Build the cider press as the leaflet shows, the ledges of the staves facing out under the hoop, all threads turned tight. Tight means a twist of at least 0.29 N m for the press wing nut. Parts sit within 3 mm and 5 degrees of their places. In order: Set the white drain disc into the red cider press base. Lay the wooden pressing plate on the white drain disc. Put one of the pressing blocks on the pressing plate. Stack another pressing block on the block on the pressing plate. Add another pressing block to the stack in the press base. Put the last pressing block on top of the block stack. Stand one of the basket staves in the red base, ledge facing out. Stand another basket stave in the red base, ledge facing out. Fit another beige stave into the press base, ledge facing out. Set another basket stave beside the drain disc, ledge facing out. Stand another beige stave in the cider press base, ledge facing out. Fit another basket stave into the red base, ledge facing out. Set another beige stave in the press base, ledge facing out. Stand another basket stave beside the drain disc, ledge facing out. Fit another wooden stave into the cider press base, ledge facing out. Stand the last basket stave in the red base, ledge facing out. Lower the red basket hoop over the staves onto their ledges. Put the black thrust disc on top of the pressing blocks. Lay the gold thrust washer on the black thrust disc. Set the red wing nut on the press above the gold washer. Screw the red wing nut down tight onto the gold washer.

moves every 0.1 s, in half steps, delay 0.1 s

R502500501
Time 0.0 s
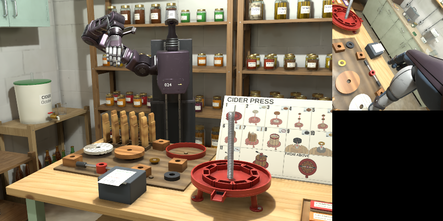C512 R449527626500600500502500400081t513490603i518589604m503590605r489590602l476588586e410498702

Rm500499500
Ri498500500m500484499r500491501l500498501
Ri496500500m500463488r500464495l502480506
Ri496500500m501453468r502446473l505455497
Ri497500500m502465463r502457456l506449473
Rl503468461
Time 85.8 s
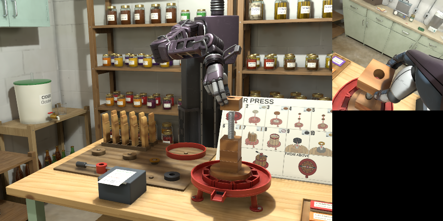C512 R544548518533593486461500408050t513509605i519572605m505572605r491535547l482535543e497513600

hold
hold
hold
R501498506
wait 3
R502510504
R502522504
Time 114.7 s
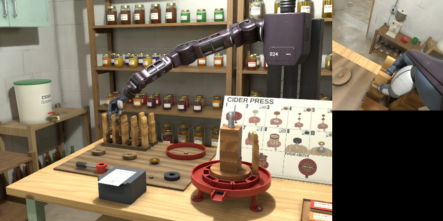C512 R439590649486595473409498541007t513525604i513553606m505536563r492534556l483533550e523523677

Rt500504500i501494500
Rt500504500i501494500
Rt500502499i500496499
Rt501507498i501492497m500500498r500500498l500500499
Rt501512496i502489495m500500497l500500498
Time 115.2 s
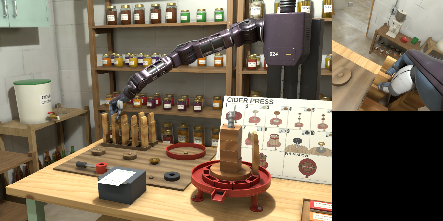C512 R439590649486595473409498541003t513527605i513548606m505536563r492534556l482533550e523522677

Ri502489495r500500497
Rt501514496i502488496m500500497l500500498
Rm500500497r500500498l501500498
R504488501r500500498
R503474499t501512496i502487495m500500497r500500498l500500498
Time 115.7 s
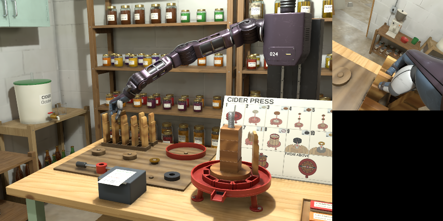C512 R439590649486595473409498541001t512529604i513548606m505537558r492534552l483533547e523523677

R503462499
R504460501t502512496m500500497r500500498l500500498
R504468501
Rm500500498r500501498l500501498
hold
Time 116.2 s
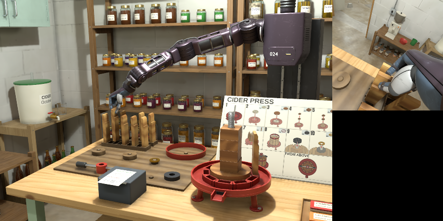C512 R439583649486595473409498541002t513528605i513548606m505537554r492534550l482533544e523518682

hold
Rm500501499r500501499l500501499
hold
hold
R506498499
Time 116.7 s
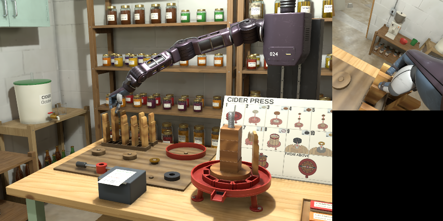C512 R439583649486595473409498541002t513528605i513548606m506538553r492535548l482535543e523518682

Rr500501499
hold
hold
R504468501
R504434501
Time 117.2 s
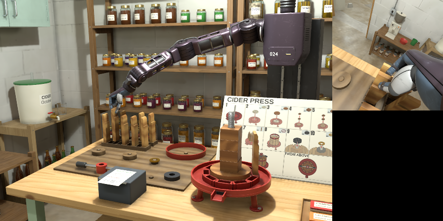C512 R439583648486595473409498541002t513528605i513548606m506538553r492536547l482535543e523518682

R504398501
R506380499500498500500
R506368494
R511374483500496500500
R527406448502492501500e497468501
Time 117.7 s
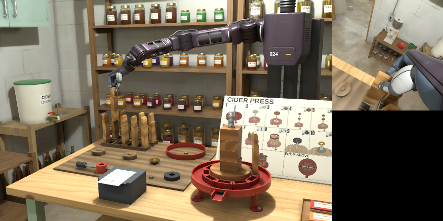C512 R439556648486595472409498541002t513528605i513548606m506538553r492536547l482535543e522508691

R544440414503488502500
R556472389503484502500
R562492383503482502500
R568504382502482504500
R570506386502482504500
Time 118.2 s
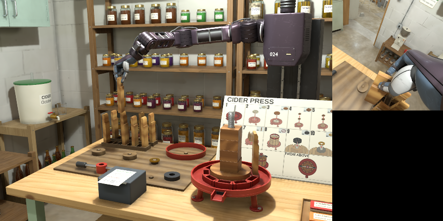C512 R451545625487596473404495529002t513528605i513548606m506538553r492536547l482535543e521505686

R573508388502482504500
R577510390502480504500
R582514393502480504500e499512442
R584512397502480504500e501506441
R590512399502480504500
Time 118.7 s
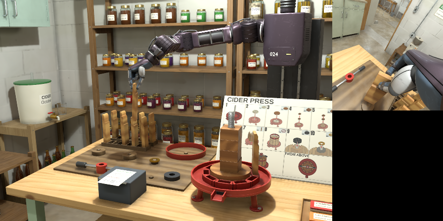C512 R470548597488596473401491513002t513528605i513548606m506538553r492536547l482535543e520508673

R592512403502480504500e505502437
R596512405502480504500e506478432
R597510410502482504500e508460429
R603510415502482504500e513456425
R607510417501480506500e520456418
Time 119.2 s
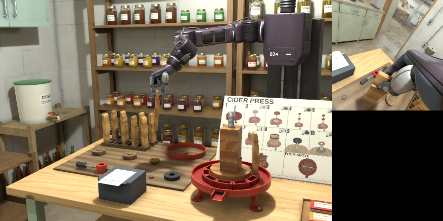C512 R493552573489596474401488497002t513528605i513548606m506538553r492536547l482535543e521505656

R609512421501480506500e526452417
R610512426501480506500
R611512432502482504500
R615512434502482504500
R618510436499480504500
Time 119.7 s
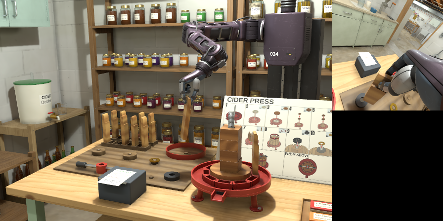C512 R520555554489596473403483480002t513528605i513548606m506538553r492536547l482535543e528499636

R622512441499480504500
R623510447499482504500
R624512452499482504500
R627512456499480504500
R627512456501480506500
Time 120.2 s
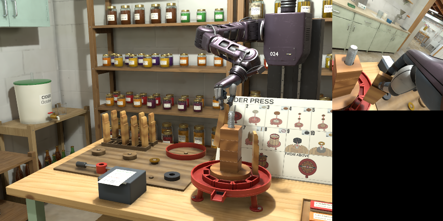C512 R550559540490595471409479465002t513528605i513548606m506538553r492536547l482535543e541503619

R623516458501482506500
R616522461499484504500e598460430
R587536473498488503500
R549538484499494502500e544520476
R521534497e508550498
